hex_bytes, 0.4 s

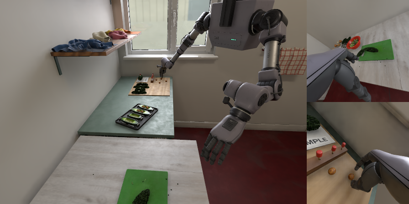R 81 622 1788, 0 100 0, -17 0 99, 19, tips 15 23 125, 22 69 126, 5 44 74, -11 40 66, -27 38 59. L 220 435 432, 0 100 0, 86 0 51, 96, tips 15 12 123, 26 -105 124, 5 -106 125, -16 -106 122, -40 -102 103. Base. Camera 674, -1 47 88, 100 3 0

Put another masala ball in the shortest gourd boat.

80980D8F97EC809800CF7800800800800800800800800800800800800800800800800800800800800800000800800800800800800800800800800800800800800800800800800
